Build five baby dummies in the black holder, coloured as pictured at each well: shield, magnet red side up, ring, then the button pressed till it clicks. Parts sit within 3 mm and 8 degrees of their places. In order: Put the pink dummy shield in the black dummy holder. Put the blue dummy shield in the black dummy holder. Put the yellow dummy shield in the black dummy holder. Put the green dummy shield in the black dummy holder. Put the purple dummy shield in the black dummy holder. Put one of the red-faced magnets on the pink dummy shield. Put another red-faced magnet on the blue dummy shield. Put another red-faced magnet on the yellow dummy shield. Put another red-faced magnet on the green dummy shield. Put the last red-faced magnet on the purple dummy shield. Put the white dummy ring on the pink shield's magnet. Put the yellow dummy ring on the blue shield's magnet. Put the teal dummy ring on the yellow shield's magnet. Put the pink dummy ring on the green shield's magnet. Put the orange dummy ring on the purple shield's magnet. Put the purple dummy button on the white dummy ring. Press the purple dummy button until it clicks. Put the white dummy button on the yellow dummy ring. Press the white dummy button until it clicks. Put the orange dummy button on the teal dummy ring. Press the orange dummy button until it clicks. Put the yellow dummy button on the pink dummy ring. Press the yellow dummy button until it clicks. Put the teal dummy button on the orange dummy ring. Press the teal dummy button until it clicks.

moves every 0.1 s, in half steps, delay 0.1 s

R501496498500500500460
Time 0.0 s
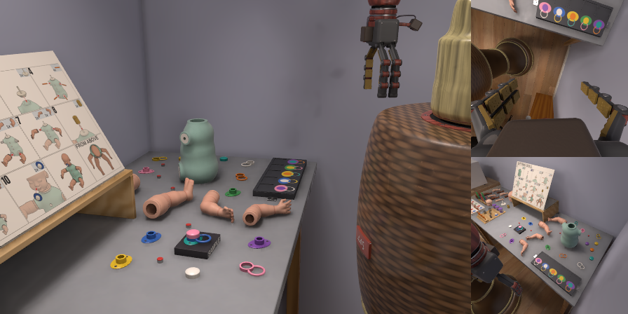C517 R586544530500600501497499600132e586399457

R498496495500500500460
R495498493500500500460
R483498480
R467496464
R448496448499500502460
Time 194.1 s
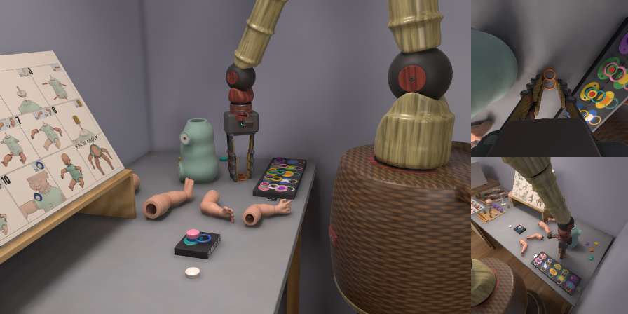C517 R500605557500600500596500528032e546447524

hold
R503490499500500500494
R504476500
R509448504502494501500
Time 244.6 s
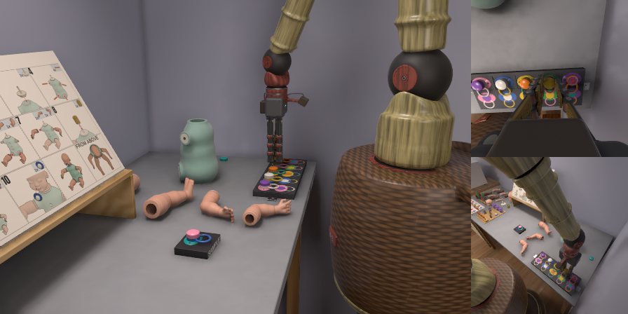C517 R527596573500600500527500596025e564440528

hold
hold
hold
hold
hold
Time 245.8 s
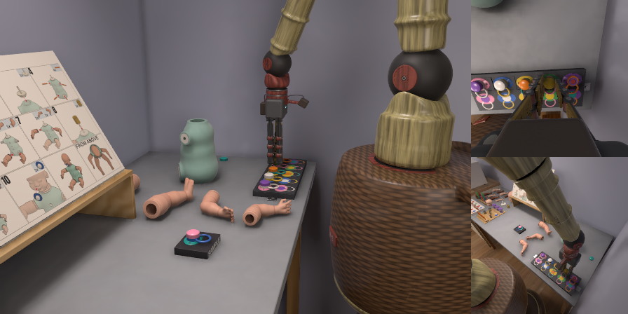C517 R527597573500600500527500596025e563441528

R504508497
R504510497
R504516495
R504520495
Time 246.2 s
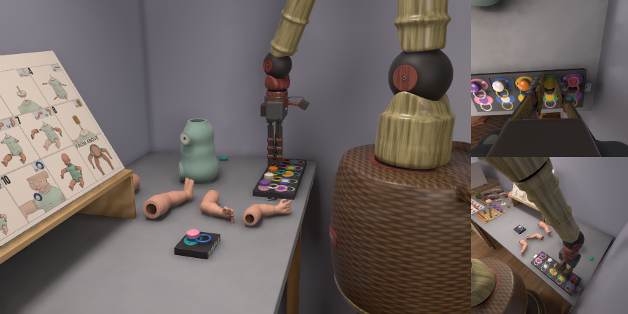C517 R527598573500600501527499596025e563441529

R504524495
R504524495
R504522495
R504514495
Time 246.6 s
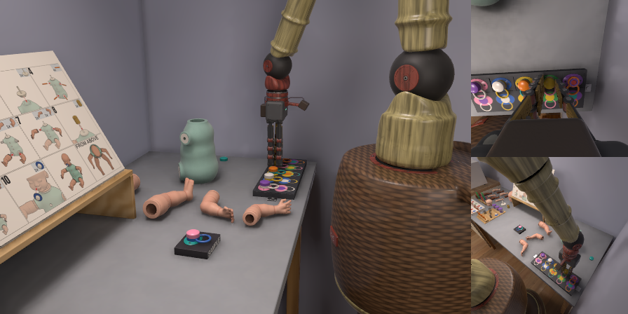C517 R527599573500600501527499596025e562442530

R504504497
R504496497
R503488499
R501484498
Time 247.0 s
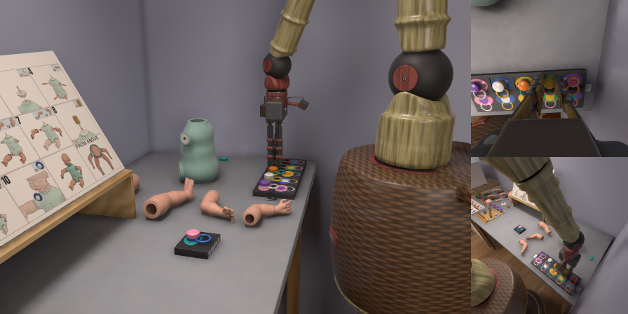C517 R527598573500600500527500596024e563441529

R500486500
R501492498
hold
hold
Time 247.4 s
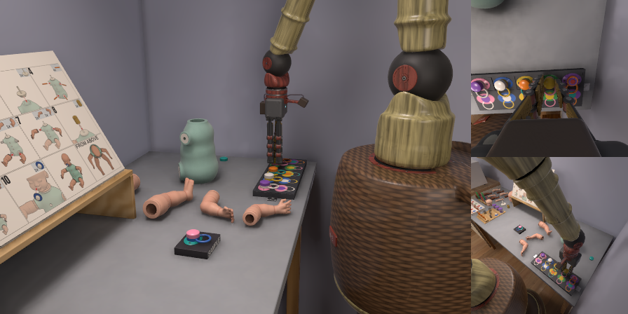C517 R527597573500600500527500596025e563440528

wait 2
R504498495
R505500494499500502510
R504504495
R503504499500500500500
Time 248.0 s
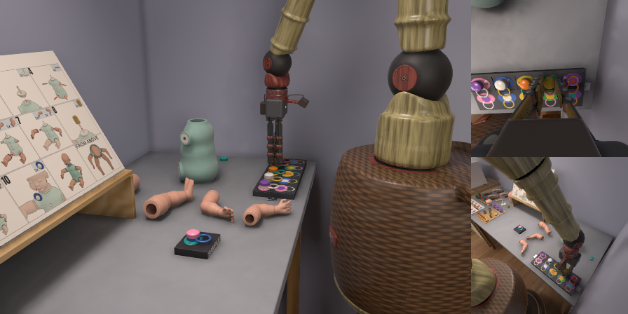C517 R527597573500600500527500596025e564440528

R501504498
R501502498
hold
R504498497500500500492
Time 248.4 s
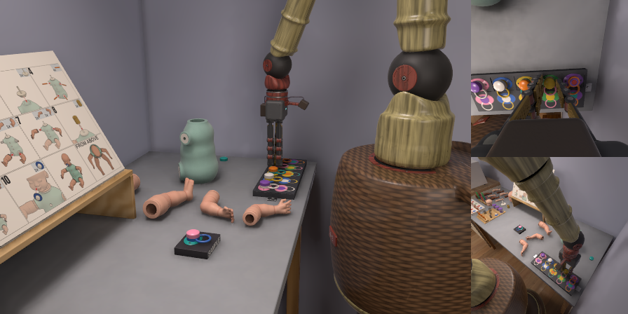C517 R527598573500600500527500596033e563441529

hold
hold
hold
hold
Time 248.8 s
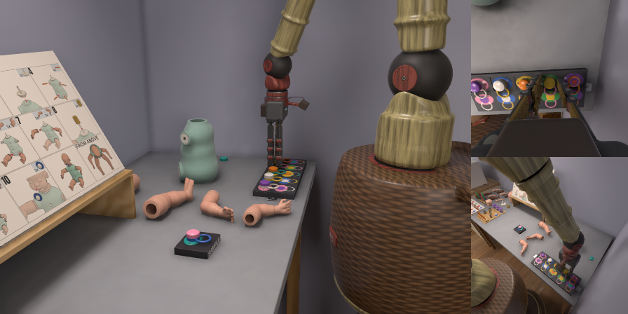C517 R527598573500600500527500596035e563441529

hold
hold
R501496498500500500510
hold
hold
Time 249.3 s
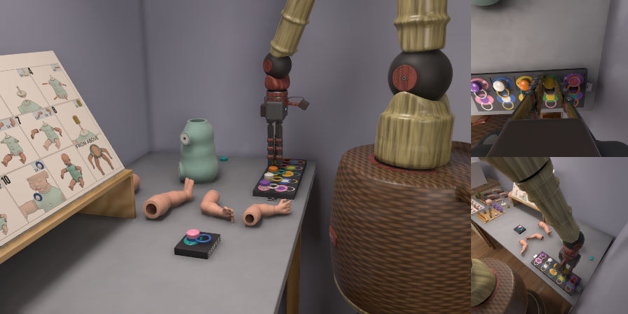C517 R527598573500600500527500596026e563441529

hold
hold
hold
hold
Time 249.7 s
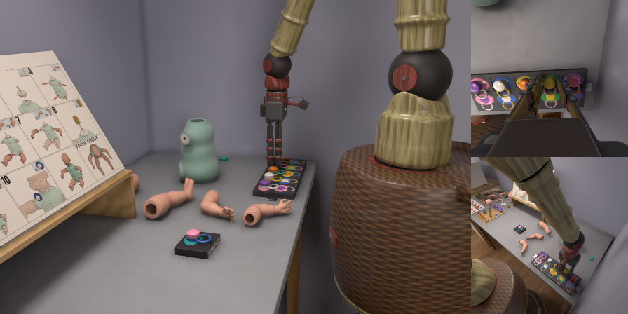C517 R527598573500600500527500596036e563441529

hold
R503488499
R503476499502500501506
R496450503
R488430507500500500500
R472428522
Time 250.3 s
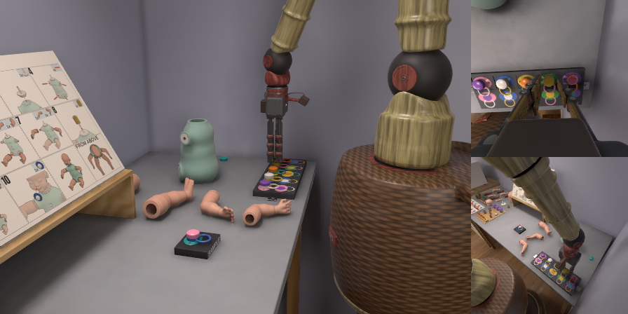C517 R527593573500600501527500596036e565438526

R454438535
R436460549
R425480557
R422502560
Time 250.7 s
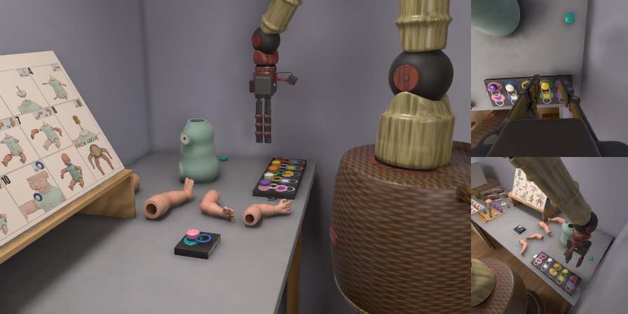C517 R517581580500600500527500596042e564436525

R425518559
R429532554
R433542552
R436548549
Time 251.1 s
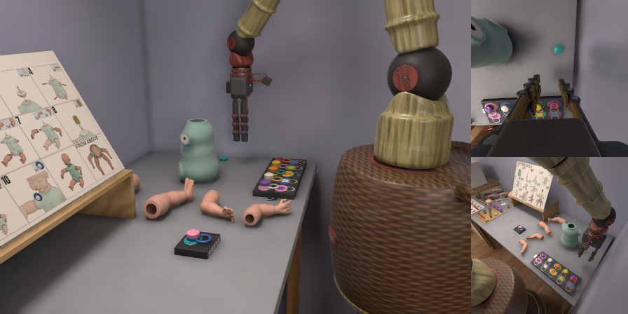C517 R500585594501600499527500596042e552445536

R441548544
R456540532
R474528521
R491514509
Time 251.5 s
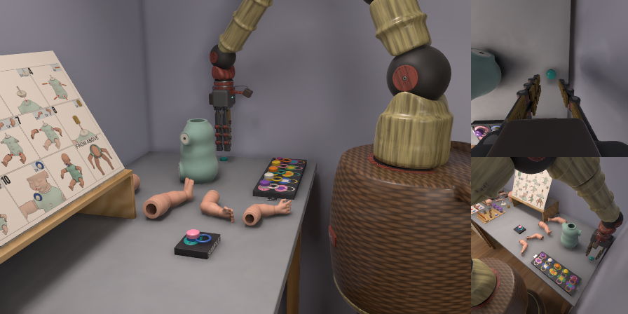C517 R487595603501600499527500596042e542457546

R499504502
hold
hold
hold
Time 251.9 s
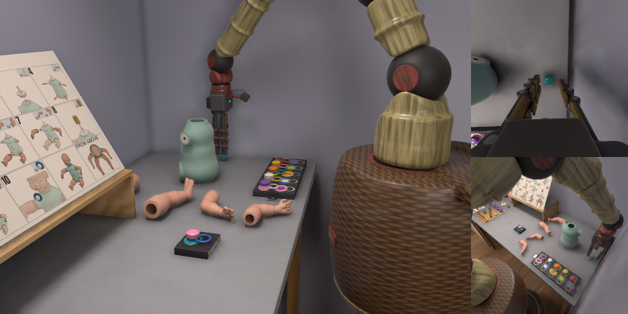C517 R486598605500600500527500596042e541459547

R504502497
R504510497
R506518496
R506520496
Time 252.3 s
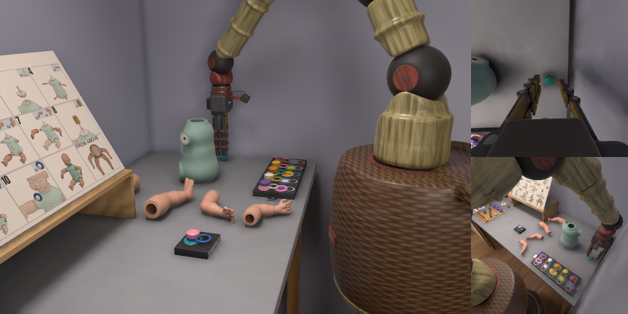C517 R486599605500600500527500596042e540460547

R506518496
R504514497500500500473
hold
R501500498
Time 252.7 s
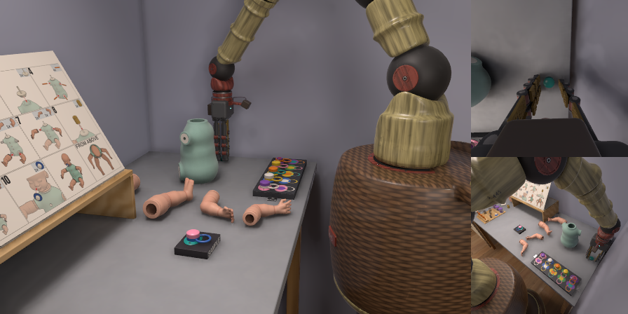C517 R487604604500600500527500596042e539462548

R501498498
hold
hold
hold
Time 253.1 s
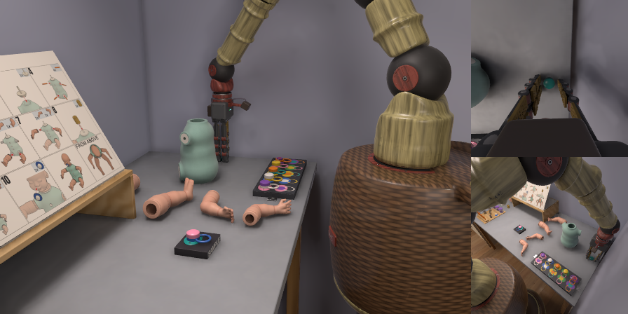C517 R486604604500600500527500596035e539463549

hold
hold
R504486497
R504470497
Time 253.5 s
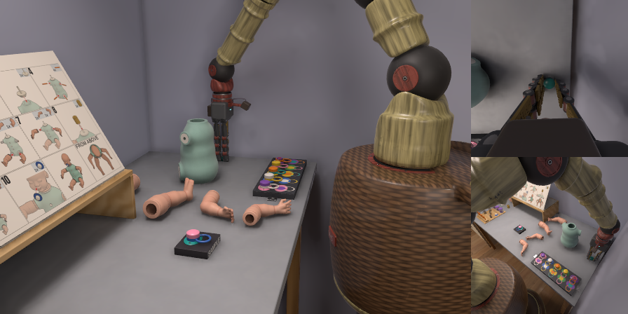C517 R486604604500600500527500596025e539463549

R511444496
R522426491
R541414484
R561418474
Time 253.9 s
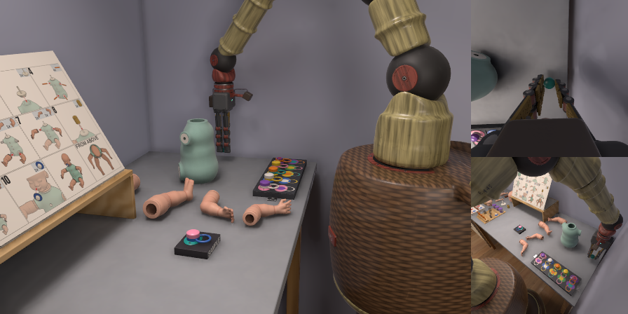C517 R488594604500600500527500596025e543456545

R577432469
R589452463
R596478462
R599502461
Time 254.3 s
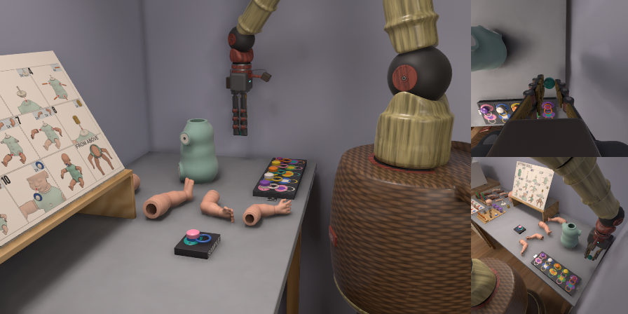C517 R502581599499600500527500596025e556443536

R594528461
R588544465
R569552472
R551552478
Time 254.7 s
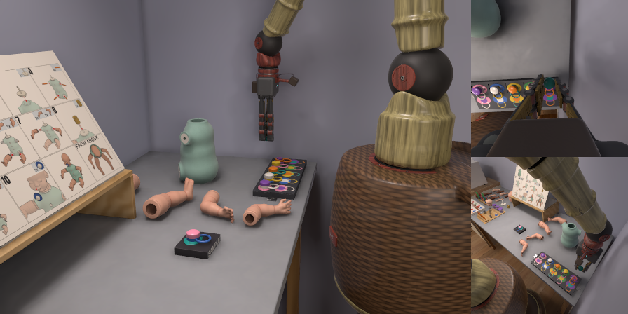C517 R524585590500600500527500596025e565439532

R528544487500500500500
R512532493
R506516496
R503504499
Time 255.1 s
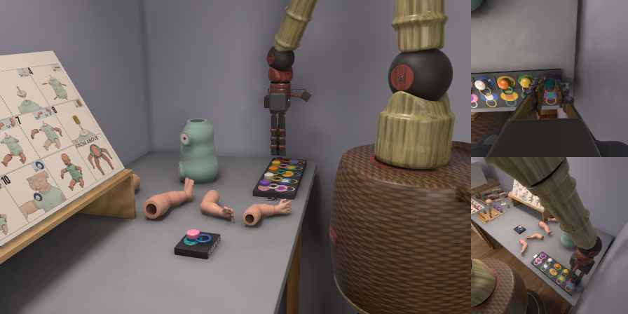C517 R531595587500600499527501596025e565442535

hold
hold
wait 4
R504500497
R504504497
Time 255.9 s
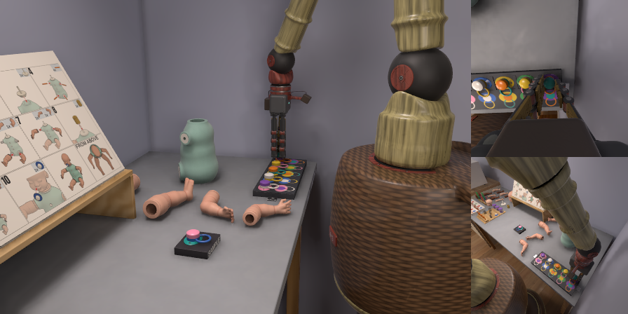C517 R531596587500600500527500596025e565443535

R504506497
R503506499
R503506499
R502508496
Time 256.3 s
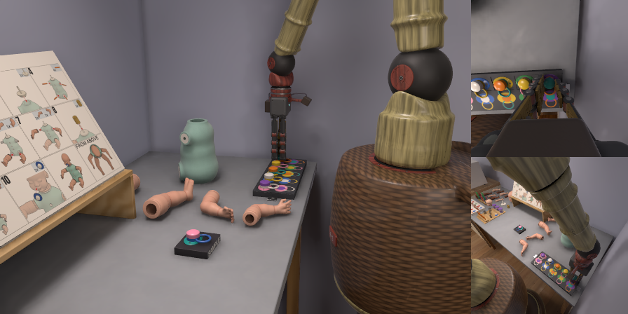C517 R531598587500600500527500596025e565443536

R503510495
R504516495
R504520495
R504524495
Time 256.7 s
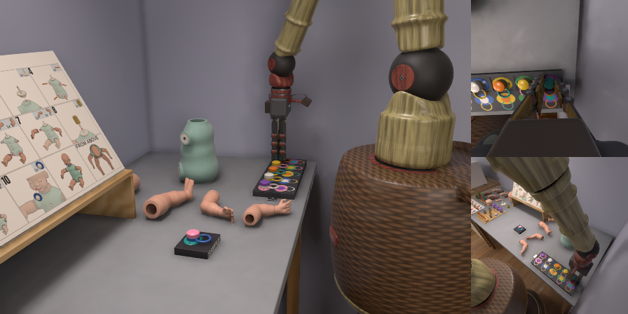C517 R531599587500600500527500596025e564444537

hold
hold
R504514495
R504504497
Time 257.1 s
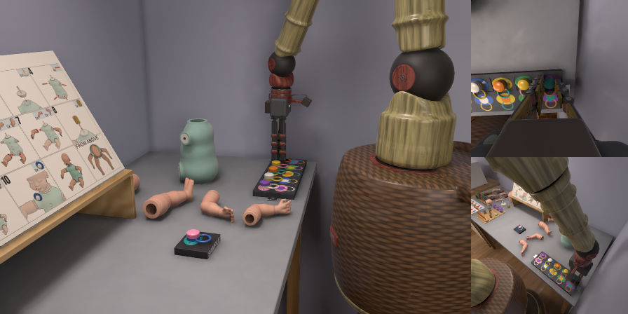C517 R531599587500600501527500596025e564444537

R502496496
R502488496
R501486498
R501486498
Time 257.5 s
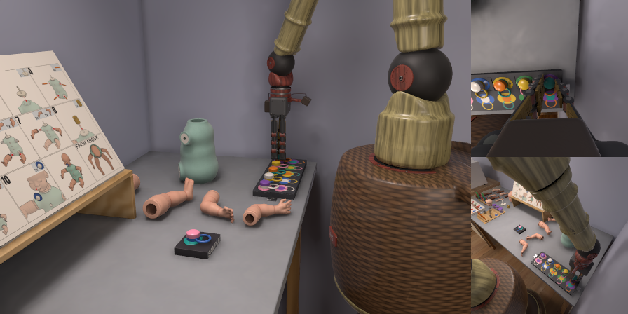C517 R531598587500600500527500596025e565443536

hold
hold
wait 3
R503498499
R504500500500500500510
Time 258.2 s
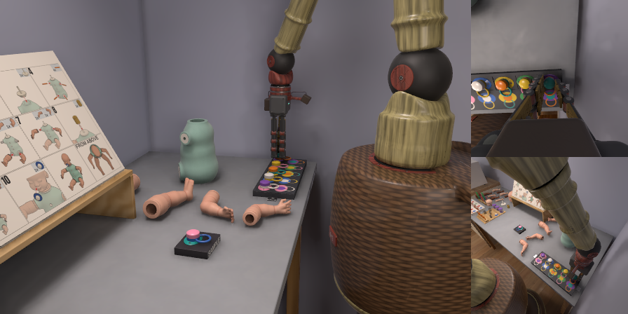C517 R531597587500600500527500596025e565443536

R504502500
R503504499
R502504496
R502502496
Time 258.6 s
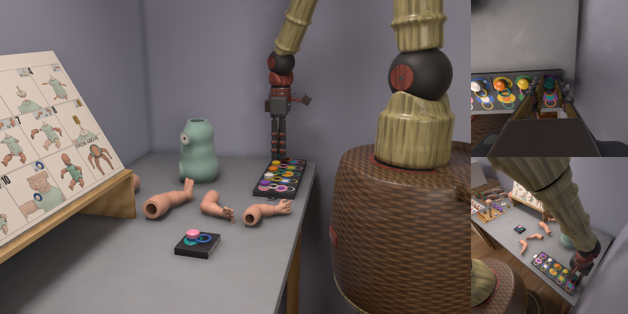C517 R531598587500600500527500596025e565443536

R503500499502500501496
R503498499
hold
hold
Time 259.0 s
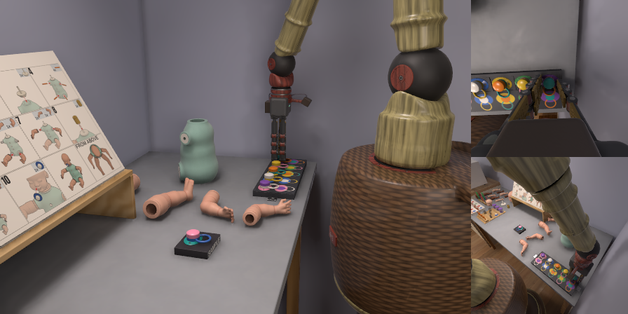C517 R531599587500600500527500596035e565444536

hold
hold
hold
R501496498500500500510
hold
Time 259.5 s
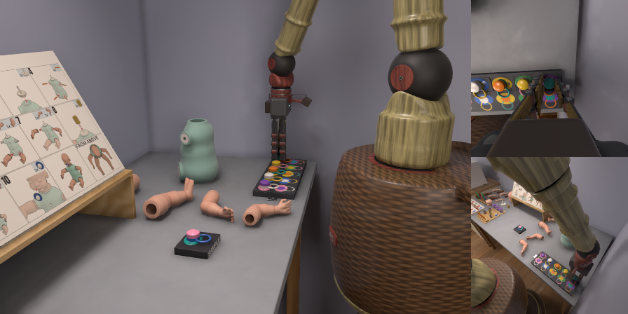C517 R531599587500600500527500596026e565444536

hold
R503498499
hold
hold
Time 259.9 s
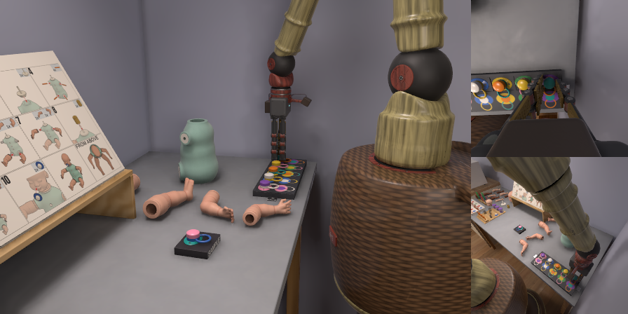C517 R531599587500600500527500596029e565444537

hold
hold
R502488496
R502474496500500500534
R499452493
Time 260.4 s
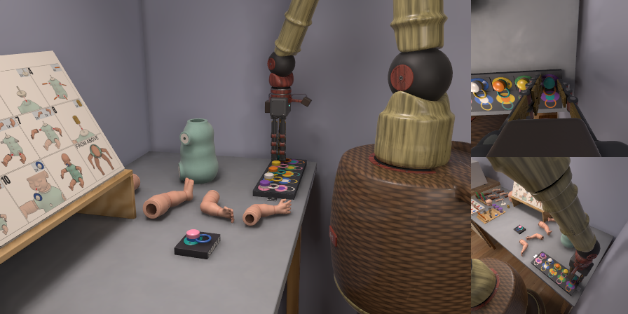C517 R531598587500600500527500596036e565443536

R497434483
R491426464
R482434445
R474456425498498499500
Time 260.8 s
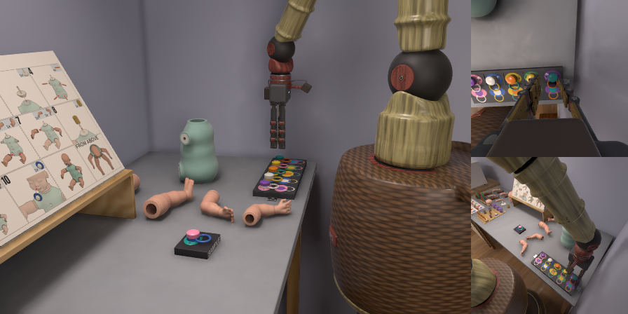C517 R530586584500600501527500596044e569437527

R470476416
R471490417
R476494426
R484498446
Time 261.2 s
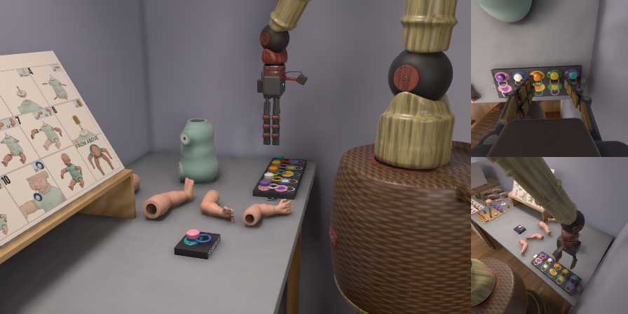C517 R525580569500600501526499597070e571432516

R490498466
R497498483
R499498493
R501498498
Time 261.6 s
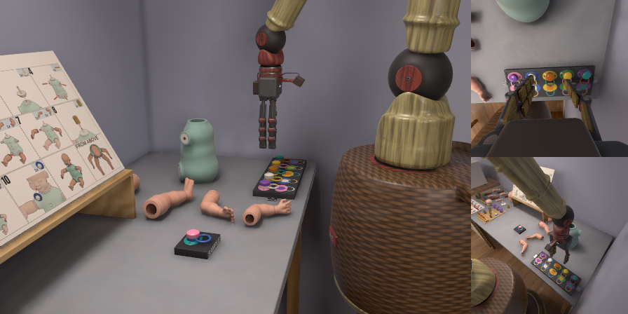C517 R521580559500600500526500597070e571431512

hold
hold
hold
hold
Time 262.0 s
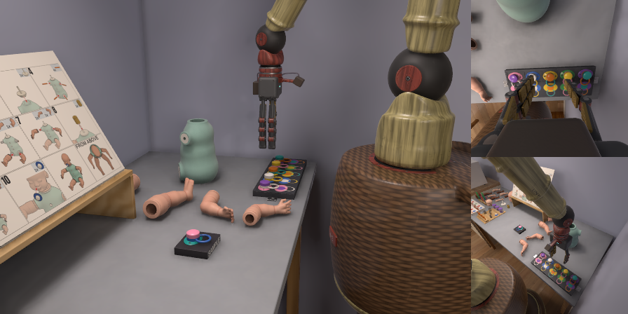C517 R521580559500600500526500597070e571431512

hold
hold
hold
hold
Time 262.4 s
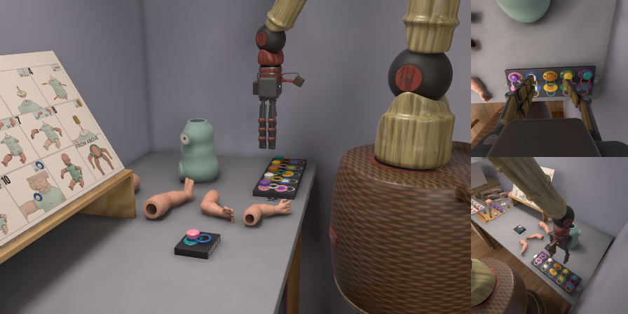C517 R521580559500600500526500597070e571431512

hold
hold
hold
hold
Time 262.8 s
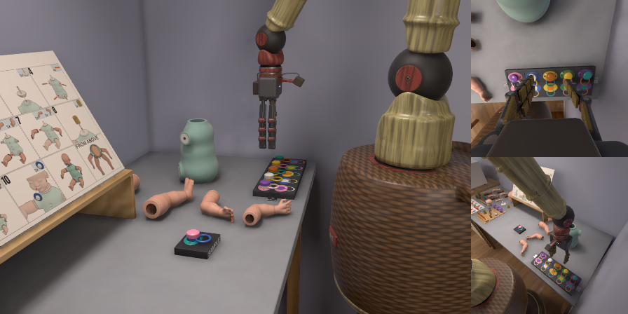C517 R521580559500600500526500597070e571431512

done
